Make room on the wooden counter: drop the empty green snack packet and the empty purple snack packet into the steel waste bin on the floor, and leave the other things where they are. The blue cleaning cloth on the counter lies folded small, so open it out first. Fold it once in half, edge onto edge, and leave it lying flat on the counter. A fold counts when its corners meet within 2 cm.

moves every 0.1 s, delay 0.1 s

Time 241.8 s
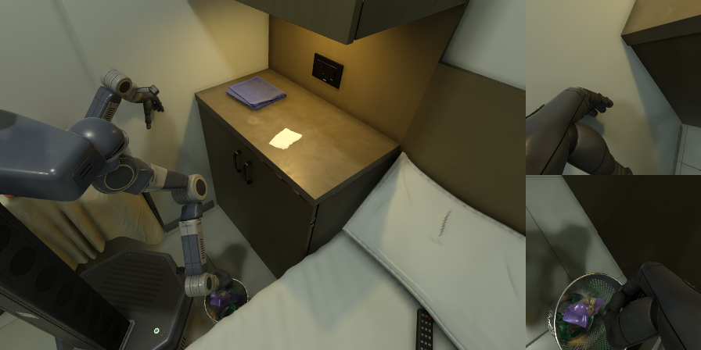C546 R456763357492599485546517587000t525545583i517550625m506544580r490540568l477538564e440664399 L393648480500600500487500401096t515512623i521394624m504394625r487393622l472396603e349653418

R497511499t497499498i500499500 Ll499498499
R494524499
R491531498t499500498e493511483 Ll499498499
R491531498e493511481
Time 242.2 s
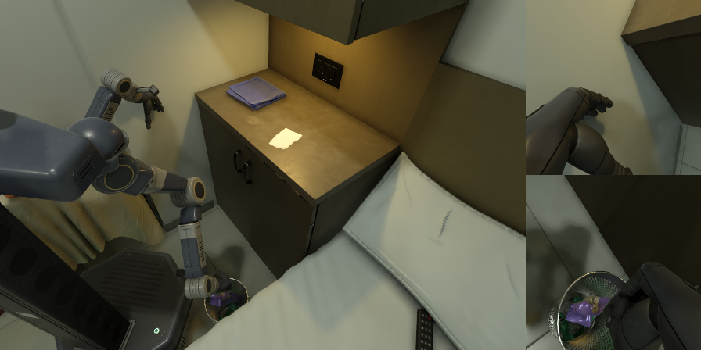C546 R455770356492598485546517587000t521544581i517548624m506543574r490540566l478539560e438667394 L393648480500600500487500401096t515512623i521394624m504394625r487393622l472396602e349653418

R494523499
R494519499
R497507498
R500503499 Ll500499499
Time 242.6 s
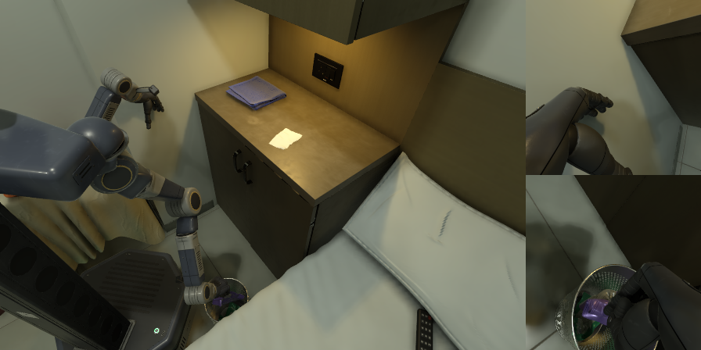C546 R452779356492598485546517587000t521544580i517548625m506543574r490540566l478539560e435670389 L393648480500600500487500401096t515512623i521394624m504394625r487393622l472396602e349653418

R500502500
R500502500 Ll500499500
R500502500
R500503500e495503498
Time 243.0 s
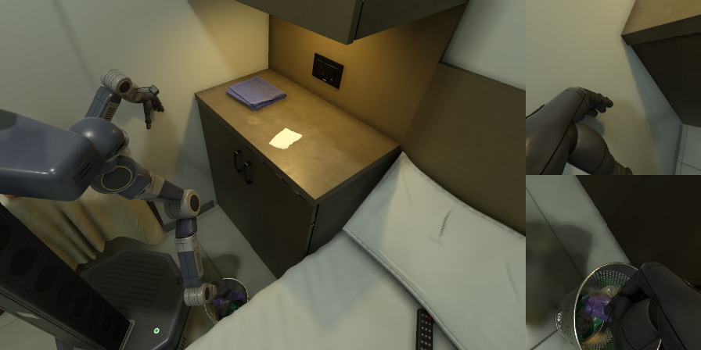C546 R453780356492598485546517587000t521544580i517548625m506543574r490540566l478539560e435671388 L393648480500600500487500401096t515512623i521394624m504394625r487393622l472397603e349653418

R500503500e492503498
R499503500e492504498
R500502500e495502498
R500502499e497502498
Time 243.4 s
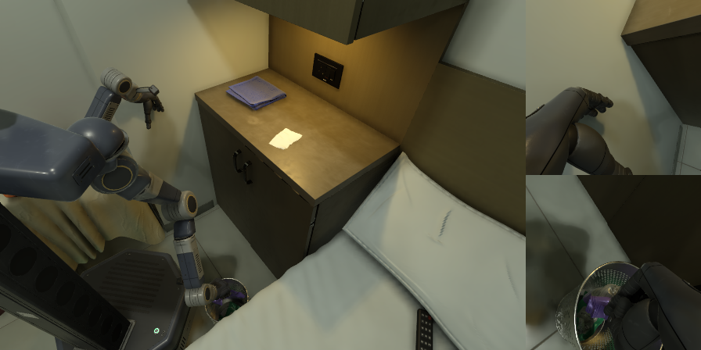C546 R453782356492598485546517587000t521544580i517548625m506543574r490540566l478539560e432672387 L393648480500600500487500401096t515512623i521394624m504394625r487393622l472396602e349653418

R500502499
R500503499
R500503500 Ll500502501
R500502500 Ll499500500
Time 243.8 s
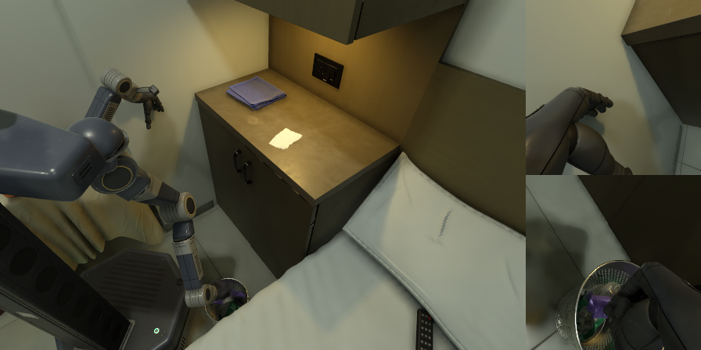C546 R453783356492598485546517587000t521544580i517548625m506543574r490540566l478539560e431673386 L393648480500600500487500401096t515512623i521394624m504394625r487393622l472396602e349653418

R500502500 Ll500499500
R500503500 Ll500499500
R500503500
R500503499
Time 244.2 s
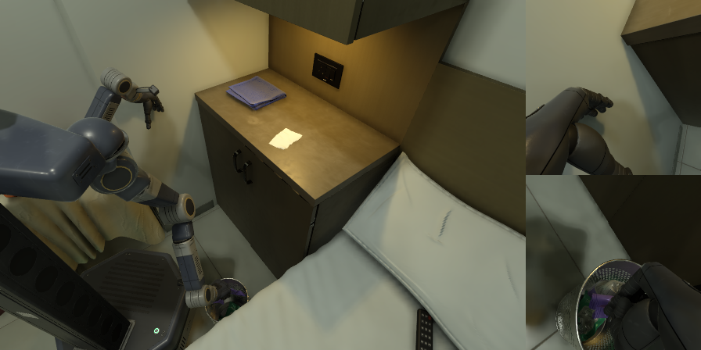C546 R453785356492599485546517587000t521544580i517548625m506543574r490540566l478539560e431673385 L393648480500600500487500401096t515512623i521394624m504394625r487393622l472396602e349653418

R499503499
R499502500
R500502500
R500503500
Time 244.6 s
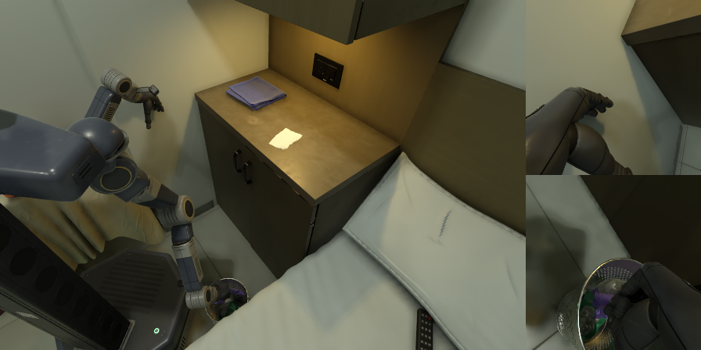C546 R453786356492598485546517587000t521544580i517548625m506543574r490540566l478539560e430674384 L393648480500600500487500401096t515512623i521394624m504394625r487393622l472396602e349653418

R500503500
R500502500
R500502500
R500503500
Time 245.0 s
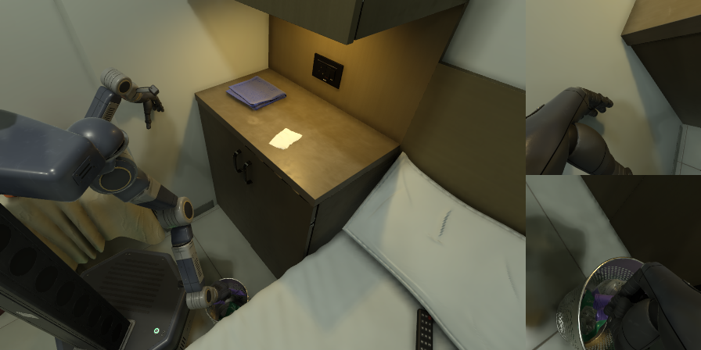C546 R453787356492598485546517587000t521544580i517548625m506543574r490540566l478539560e430674383 L393648480500600500487500401096t515512623i521394624m504394625r487393622l472396602e349653418

R500503500
R499502499
R499501499
R500501500
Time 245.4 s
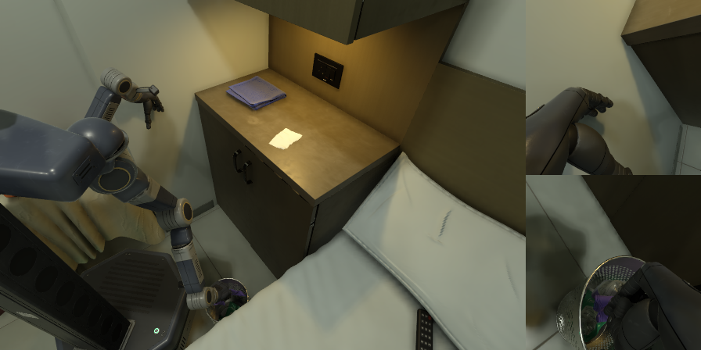C546 R453789356492598485546517587000t521544580i517548625m506543574r490540566l478539560e430675381 L393648480500600500487500401096t515512623i521394624m504394625r487393622l472396602e349653418

hold
hold
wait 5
R500501500
R500502501
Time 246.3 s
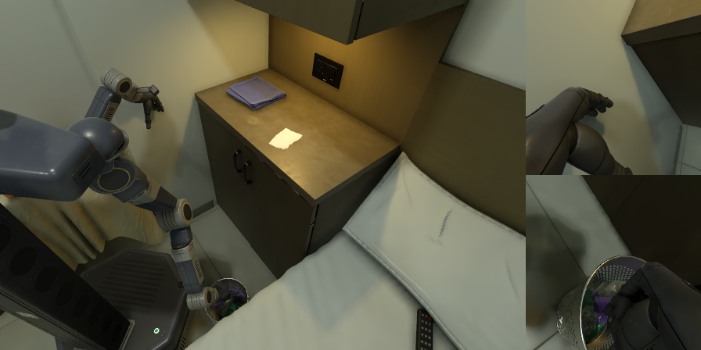C546 R453789356492598485546517587000t521544580i517548625m506543574r490540566l478539560e429675381 L393648480500600500487500401096t515512623i521394624m504394625r487393622l472396602e349653418

R500503500
R500503500
R500503500
R501502500
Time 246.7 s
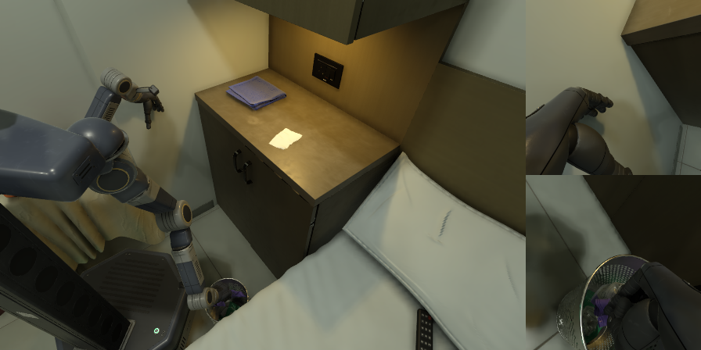C546 R453790356492599485546517587000t521544580i517548625m506543574r490540566l478539560e429675379 L393648480500600500487500401096t515512623i521394624m504394625r487393622l472396602e349653418

R501502500
R500503500
R500503500
R500503500
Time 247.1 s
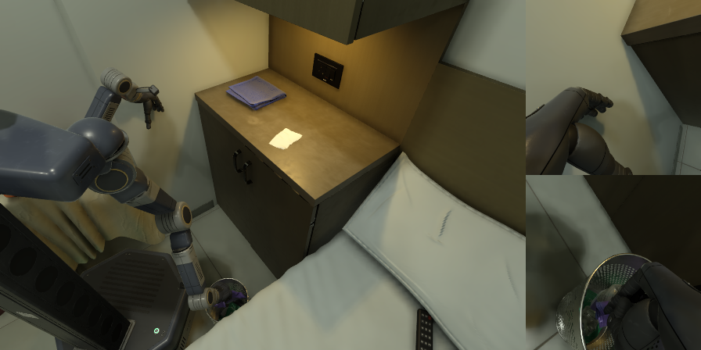C546 R454792356492599485546517587000t521544580i517548625m506543574r490540566l478539560e429675378 L393648480500600500487500401096t515512623i521394624m504394625r487393622l472396602e349653418

R501503499
R501503499
R501502500
R501502501
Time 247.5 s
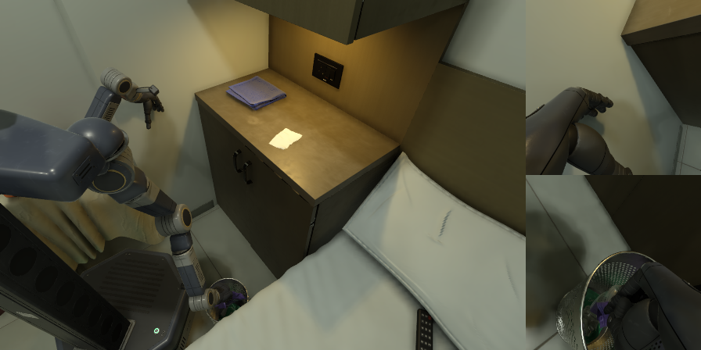C546 R454793356492598485546517587000t521544580i517548625m506543574r490540566l478539560e430676376 L393648480500600500487500401096t515512623i521394624m504394625r487393622l472396602e349653418

R501503500
R501503499
R500502500
R500502500
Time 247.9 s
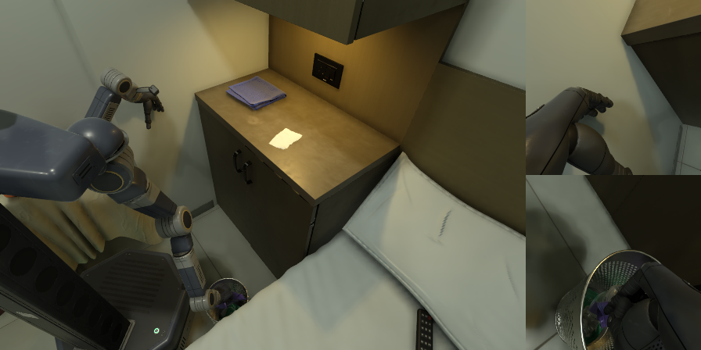C546 R454795356492598485546517587000t521544580i517548625m506543574r490540566l478539560e431676374 L393648480500600500487500401096t515512623i521394624m504394625r487393622l472396602e349653418

R501503500
R501503500
R501502500
R501502500
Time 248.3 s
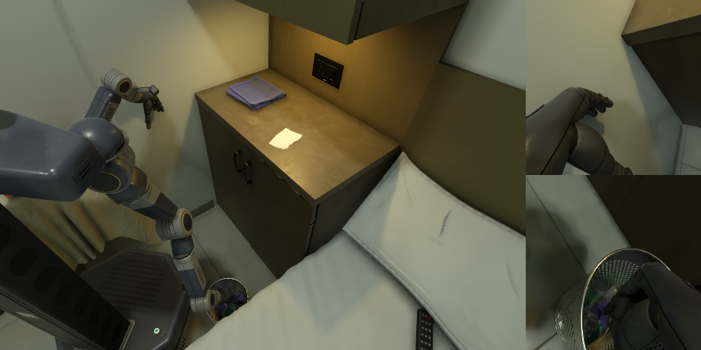C546 R455796356492598485546517587000t521544580i517548625m506543574r490540566l478539560e431676372 L393648480500600500487500401096t515512623i521394624m504394625r487393622l472396602e349653418

R501503500
R501503500
R501502500
R500502500
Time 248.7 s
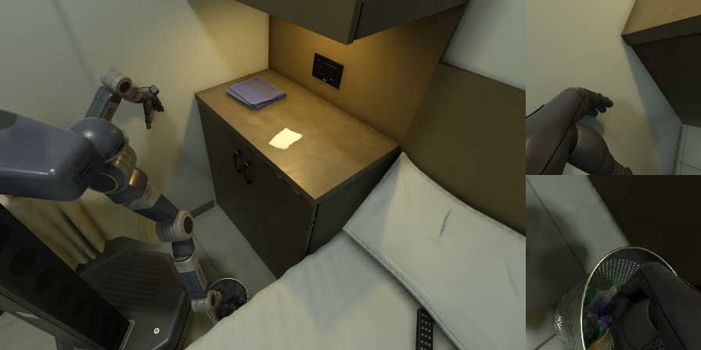C546 R455797356492599485546517587000t521544580i517548625m506543574r490540566l478539560e433676370 L393648480500600500487500401096t515512623i521394624m504394625r487393622l472396602e349653418

R500503500
R500503500
R501503500
R501502500
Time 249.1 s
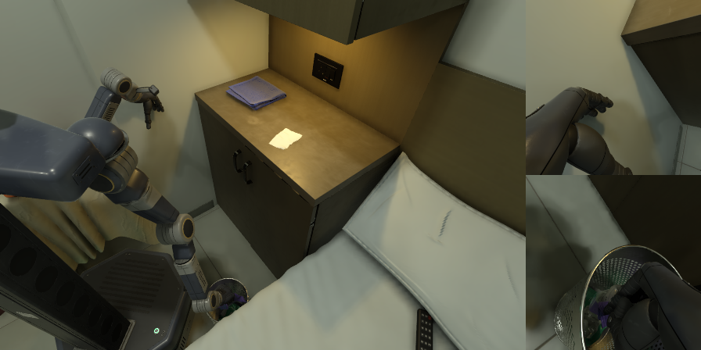C546 R455799356492598485546517587000t521544580i517548625m506543574r490540566l478539560e433676367 L393648480500600500487500401096t515512623i521394624m504394625r487393622l472396602e349653418

hold
R500500499
hold
hold
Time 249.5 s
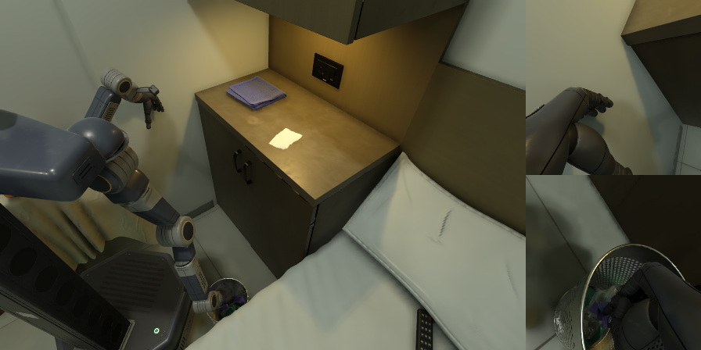C546 R456799356492598485546517587000t521544580i517548625m506543574r490540566l478539560e434676366 L393648480500600500487500401096t515512623i521394624m504394625r487393622l472396602e349653418

R500493500
R502486500e498499525
R502482500e500497526
R502479500e500496526
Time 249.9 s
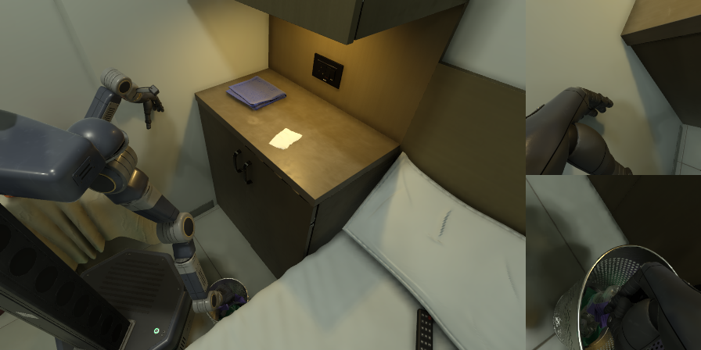C546 R456796356492598485546517587000t521544580i517548625m506543574r490540566l478539560e433675374 L394648480500600500486500401096t515512623i521394624m504394625r487393622l472396602e349653418

R502475500e494496528
R503471500
R504468500
R503470500
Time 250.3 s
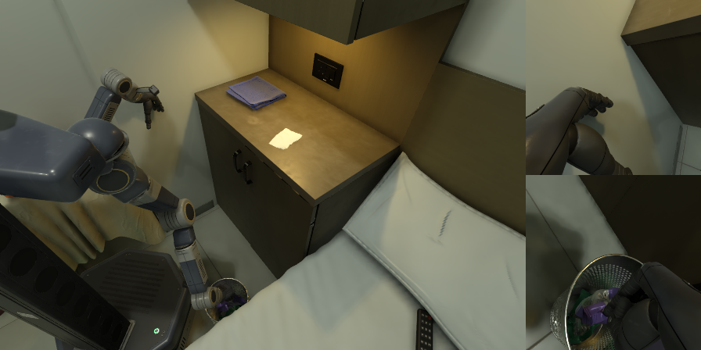C546 R457784356492599485546517587000t521544580i517548625m506543574r490540566l478539560e431673386 L394648480500600500487500401096t515512623i521394624m504394625r487393622l472396602e349653418

R502472500
R501478500
R500490500
R500498499
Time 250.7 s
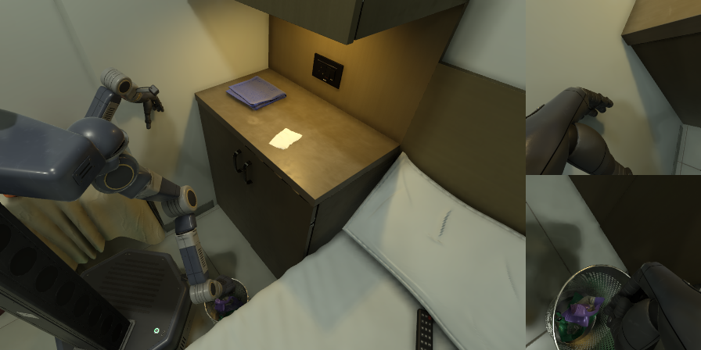C546 R458774356493599485546517587000t521544580i517548625m506543574r490540566l478539560e432670392 L393648480500600500487500401096t515512623i521394624m504394625r487393622l472396602e349653418

hold
hold
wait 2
Rt500501508i499508502m500500504r500500501
Rt498492529i499527504m499503520r500498513l501498505
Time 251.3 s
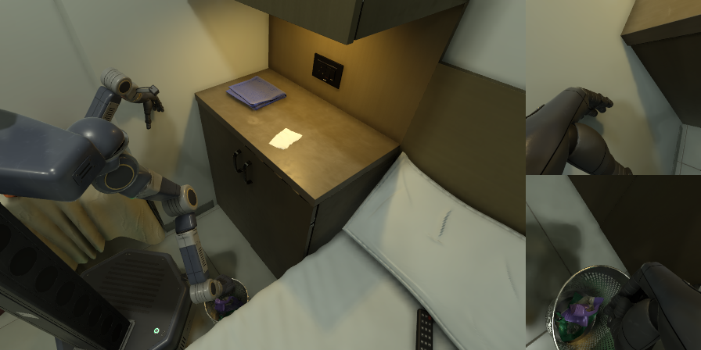C546 R458774356492599485546517587000t521544582i517549625m506543575r490540566l478539560e432670392 L394648480500600500486500401096t515512623i521394624m504394625r487393622l472396602e349653418

Rt496468542i500540503m498524542r498512541l500501526
Rt495449534i503545498m498555545r497541553l497525546
Rt496454516i505532496m499553529r497567539l493555540
Rt498471501i504519496m500538509r500548517l494563516
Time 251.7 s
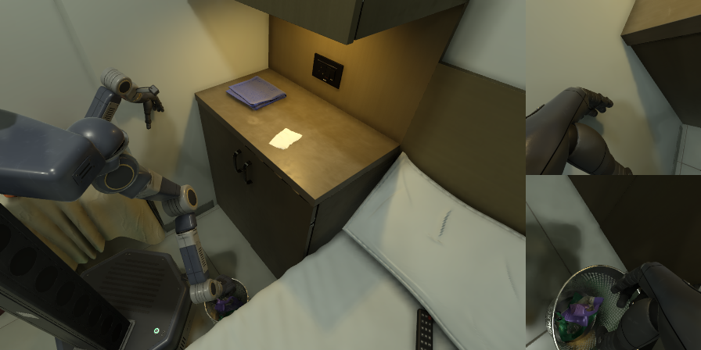C546 R458774356492598485546517587079t516499625i519598626m504588625r487576621l474561607e432670392 L394648480500600500486500401096t515512623i521394624m504394625r487393622l472396602e349653418

Rt499488498m500518500r501524501l498539498
Rr500511498l500516494
R500497500500501500500t500501501i500497501m500501500r500505498e505498502
R504479501501504500500i500497501m500498500e510491513
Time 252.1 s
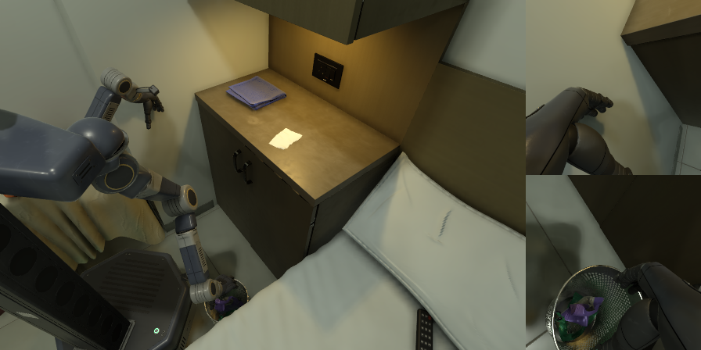C546 R458773356492598485546517587096t515488623i521605624m504605625r488604622l472601604e433670392 L394648480500600500486500401096t515512623i521394624m504394625r487393622l472396602e349653418

R507458503501508499500t500506502m500497500r500497500l500499501e514483525
R507448505501510499500t500505501i500496501m500496500r500496500e515478529
R507446505502511499500t500508502i500495501m500498500r500494500l500496502e514477527
R507446504502511499500t500501500i500498500m500498500r500497500l501500500e514476524
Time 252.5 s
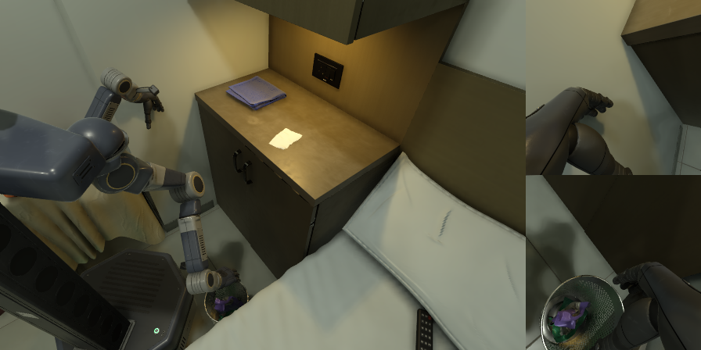C546 R462753358492599488558515580090t515495625i521600626m504601625r488600621l472600605e439661404 L393648480500600500487500401096t515512623i521394624m504394625r487393622l472396602e349653418

R507447504502511499500t500502500i500497500m500495500r500494500l500498501e513476522
R508447504502511499500t500501499i500497499l500498501e513475520
R508446504502511499500t500505499m500493500r500494500l500495503e512474518
R509446505502510499500t500502500i500497500r500496500l500497501e511474517
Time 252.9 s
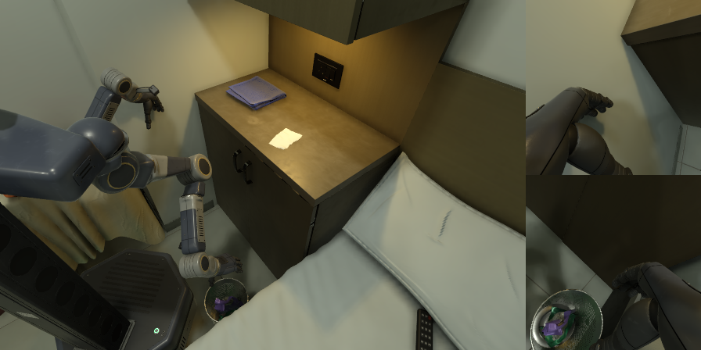C546 R465730360492599491571512569082t515498625i521595625m504596625r488594621l472597606e445650412 L393648480500600500487500401096t515512623i521394624m504394625r487393622l472396602e349652418

R510447506502509498500t500504500i500495500m500495500r500495500l500496502e509474517
R511448507501507498500t500504500i500494500m500495500l500496501e507474516
R512448508502506499500t500503500m500495500r500496500l500497501e506473515
R513448509502505499500t500503500i500496500m500496500e505473513
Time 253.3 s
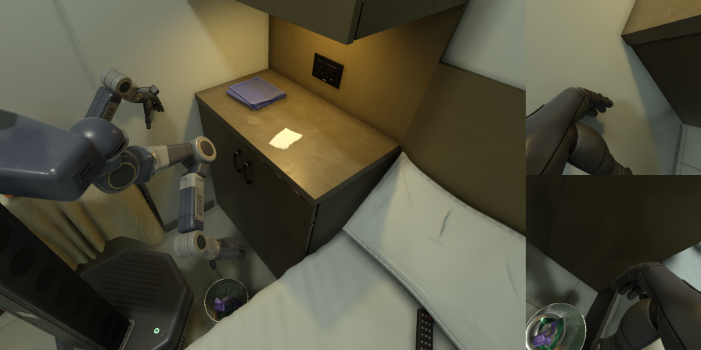C546 R470707364494600495579508561071t515503625i521590625m504589625r488589621l473590609e448639419 L393648480500600500487500401096t515512623i521394624m504394625r487393622l472396602e349653418

R515448509502504498500t500503500i500497500m500497500l500499501e503473513
R516450511502503498500e500475512
R517451512502501498500t500501500i500498500e499475512
R518451513502500498500t500510500i500493500m500496500e499476510
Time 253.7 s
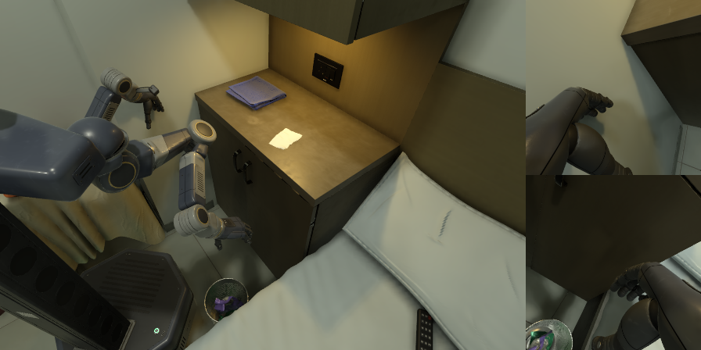C546 R477685369496600497581505558066t516506625i521587625m504587625r488587621l473588610e448628425 L393648480500600500487500401096t515512623i521394624m504394625r487393622l472396602e349653418

R518451513502500497500t499501500i500499500m499500500e499475509
R518452513502499497500t500505500i500498500m500499500e499473509
R519452514502499498500t500497500i500504500m500502500l499502499e500461508
R519453514502499498500e498451509
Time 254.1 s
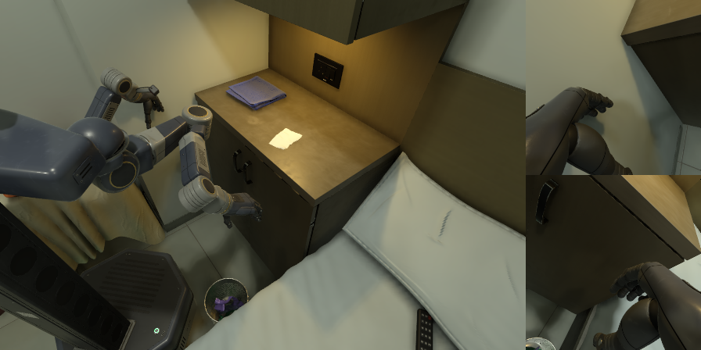C546 R486664375500600500581500559060t515510625i521584625m504585625r488587621l473588610e448614428 L393648480500600500487500401096t515512623i521394624m504394625r487393622l472396602e349652418

R518453514502499497500e494450507 Le500500501
R518453516502498497500l499504499e489462507
R517454519501498498500e484467505
R515458527501497498500e475467507
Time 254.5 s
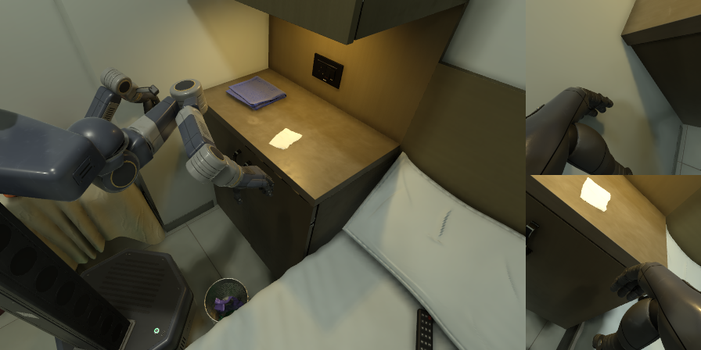C546 R494643383503600502580496560064t515508625i521587625m504586625r488587621l472589609e444595431 L393648480500600500487500401096t515512623i521394624m504394625r487393622l472396602e348653418

R512464535501495498500l501500500e470475508
R507473542501493499500l501499500e467490511
R503481548500492499500e465500511
R500490551500492499500e464504510
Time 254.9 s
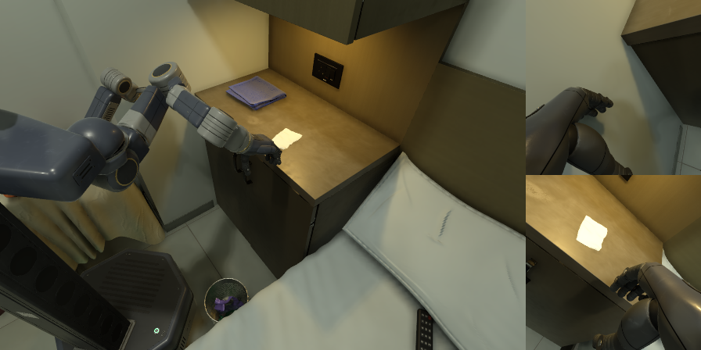C546 R498631401505600504573494568064t515508625i521587625m504587625r488587621l473587610e430589435 L393648480500600500487500401096t515512623i521394624m504394625r487393622l472396602e349653418

R497496552500491500500l499504499e467507508
R495499553500491500500l499504499e469509506
R496499553500491500500e471507505
R495499552500491500500e479507502
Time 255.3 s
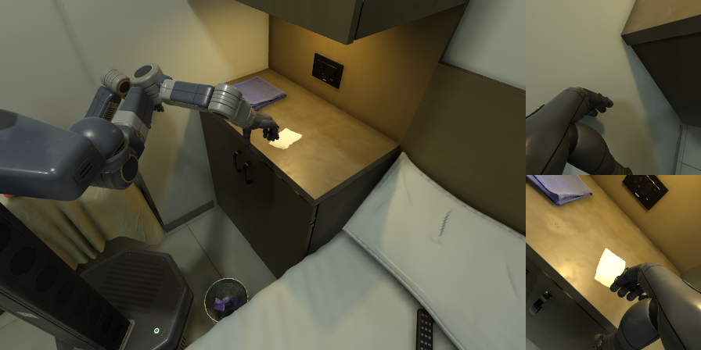C546 R496630425504600503564495577064t515508625i521587625m504587625r488587621l472590609e416592438 L393648480500600500487500401096t515512623i521394624m504394625r487393622l472396602e349653418

R495499552500491500500l500499500e484512502
R495499552500491500500
R495499552500491500500
R496499552500491500500
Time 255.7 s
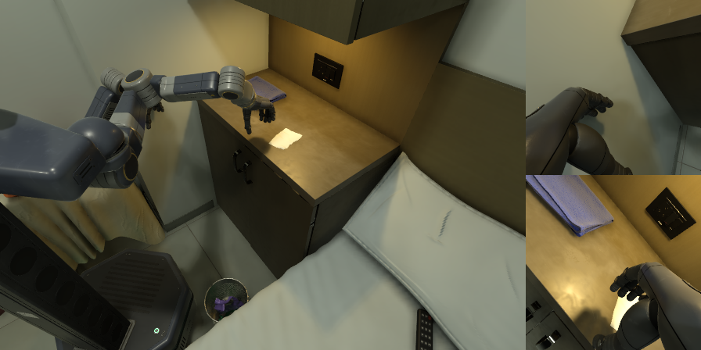C546 R494630448503600503552496585064t515508625i521587625m504587625r488587621l472589609e410596438 L393648480500600500487500401096t515512623i521394624m504394625r487393622l472396602e349653418

R495499553500491500500e497501500
R495499552501491500500e500500500
R495498552501491500500e505500500
R496498552500491500500e510500500
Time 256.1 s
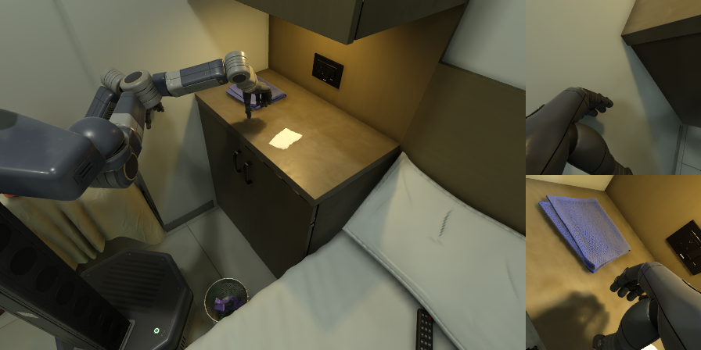C546 R492630472502600502540497592064t515508625i521587625m504587625r488587621l472589609e410597438 L393648480500600500487500401096t515512623i521394624m504394625r487393622l472396602e349653418

R496498552500491500500e514500500
R496499552500491500500e518498499
R496499552500491500500
R497498551501492500500
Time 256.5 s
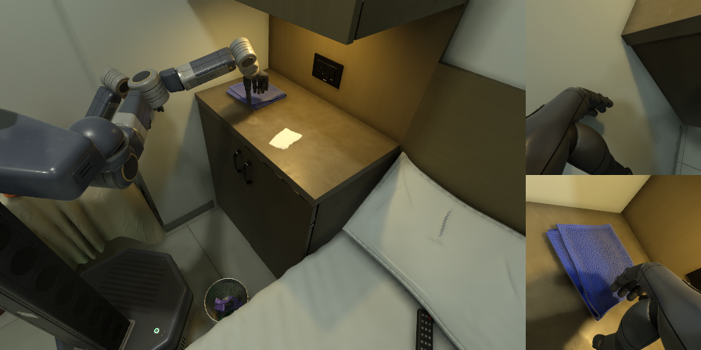C546 R490630496500600501526499596064t515508625i521587625m504587625r488587621l472589609e418596438 L393648480500600500487500401096t515512623i521394624m504394625r487393622l472396602e349653418

R497498548501492500500
R498498531501495500500
R499498511
R500497500501500499500
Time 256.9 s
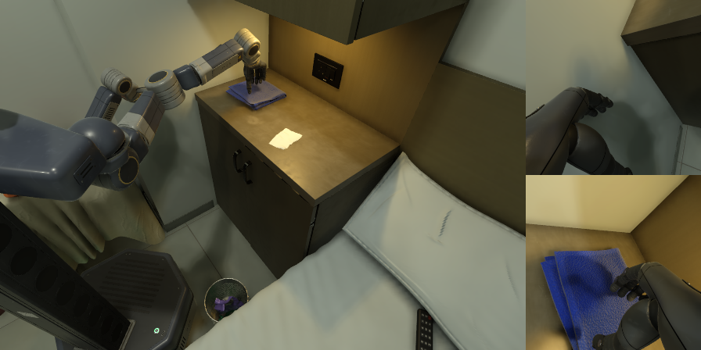C546 R489630510500600501519499598064t515508625i521587625m504587625r488587621l472589609e428595437 L394648480500600500487500401096t515512623i521394624m504394625r487393622l472396602e349653418

R500498498
hold
hold
hold
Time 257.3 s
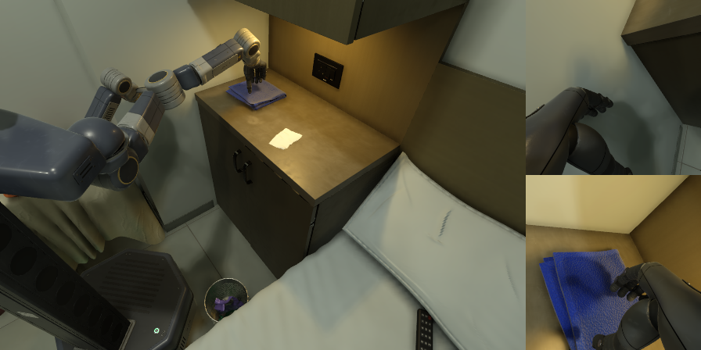C546 R489630510501600502519498598064t515508625i521587625m504587625r488587621l472589609e428595437 L393648480500600500487500401096t515512623i521394624m504394625r487393622l472396602e349653418

R499499498
R498498498
hold
hold
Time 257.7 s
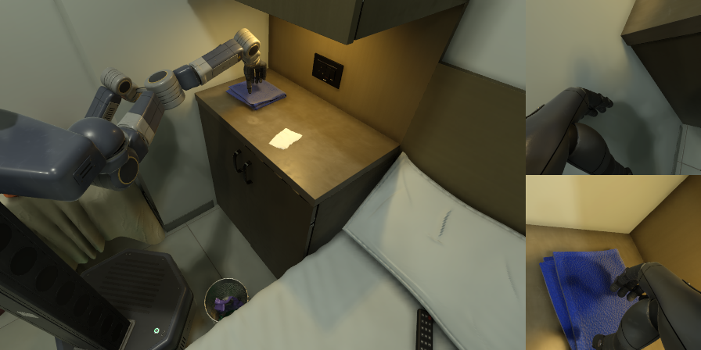C546 R489629510501600502519498598064t515508625i521587625m504587625r488587621l472589609e428595437 L393648480500600500487500401096t515512623i521394624m504394625r487393622l472396602e349653418

R499499498
hold
R500506502
R505523509
R508533512
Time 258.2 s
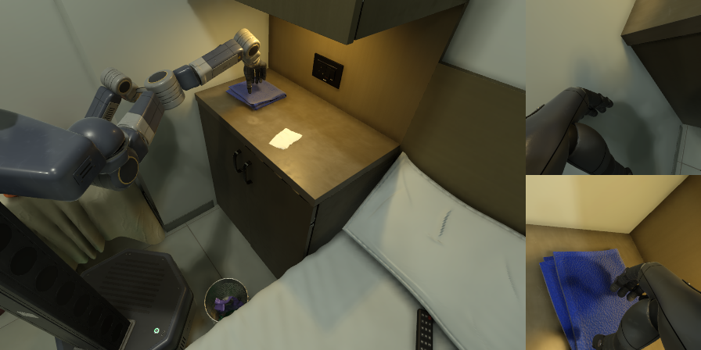C546 R490632511501600502519498598064t515508625i521587625m504587625r488587621l472589609e430598436 L393648480500600500487500401096t515512623i521394624m504394625r487393622l472396602e349653418

R506528508
R500516497e497507501
R495506479e479503507
R493503466500499500500t499499499e469502507
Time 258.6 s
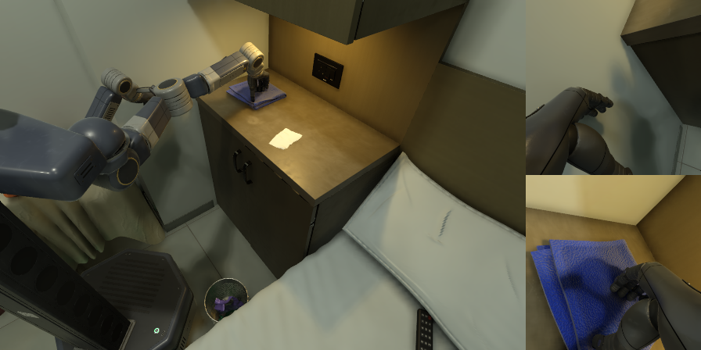C546 R492642512501600502519498598063t515509625i521587625m504587625r488587621l472589609e428601437 L393648480500600500487500401096t515512623i521394624m504394625r487393622l472396602e349653418

R492504461i501498500m500499500
R492504460t499497499
R491503460t500496500m500498500
R491503460r499500500
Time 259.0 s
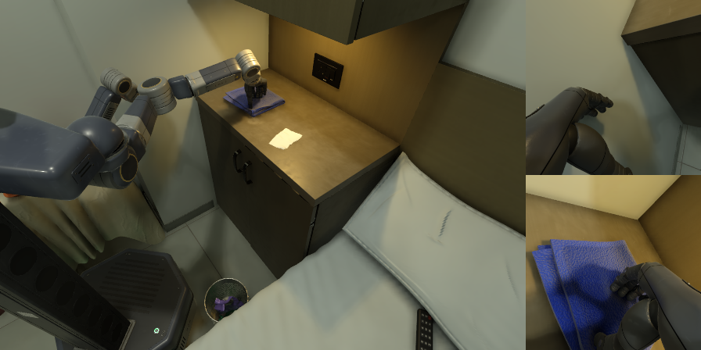C546 R489642496501600503518497598063t514509624i521587625m504587625r488587621l472589609e416602439 L393648480500600500487500401096t515512623i521394624m504394625r487393622l472396602e348652418

R492503460499499500500t500496501e485501501
R492503461e487500501
R492503461t501496500i500498500e490499500
R493503466t501496500r500499501
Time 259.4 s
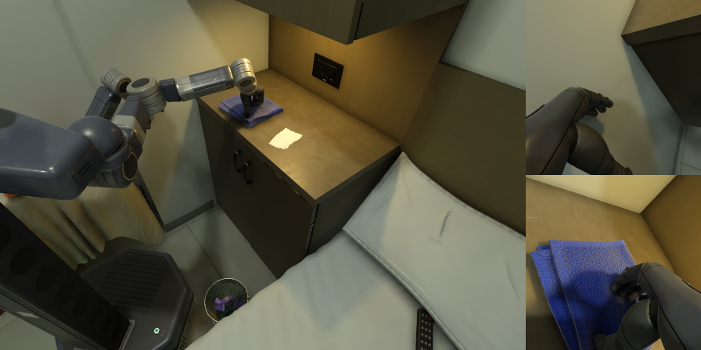C546 R486642480501600503518497598063t514508625i521587625m504587625r487587621l472589609e410601439 L393648480500600500487500401096t515512623i521394624m504394625r487393622l472396602e348652418

R495503480m499498500
Rt501495500i500498501
R498503497499499501500
Rr500500499
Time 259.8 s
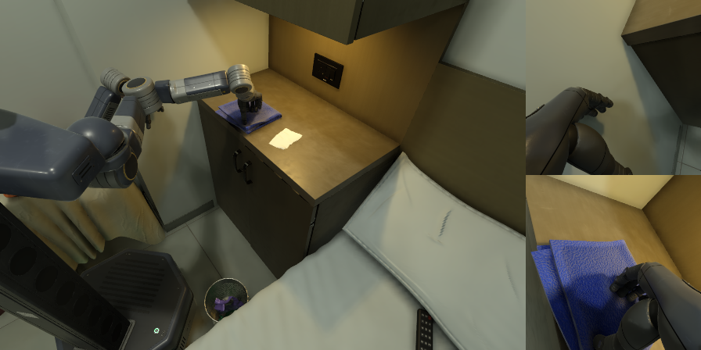C546 R485642474501600503517497598064t515507624i521586626m504586625r487586622l472589609e409602439 L393648480500600500487500401096t515512623i521394624m504394625r487393622l472396602e349653418

Ri500499500
R498498497t501496500i500501500m500500499r501502499l500501500
R499485496499497500500
R499476493500493500500t500501500m500499500r500497500l500496500
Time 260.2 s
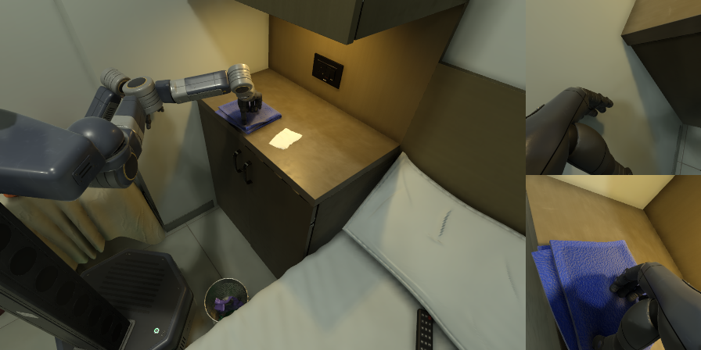C546 R485641473501600502516498599065t515505624i521586626m504586625r488587621l472590609e410600439 L393648480500600500487500401096t515512623i521394624m504394625r487393622l472396602e349653418

R499478490500488500500t500511500i500496500m500497501r500494500l500493500
R499486488500485500500t501523498i500490499m501494500l500495500e517487498
R500492487500483500500t500501500i500501499m500499500r500500501l500502500
R500495487500483501500t499496500i500500499m500499500r500501500l500502500
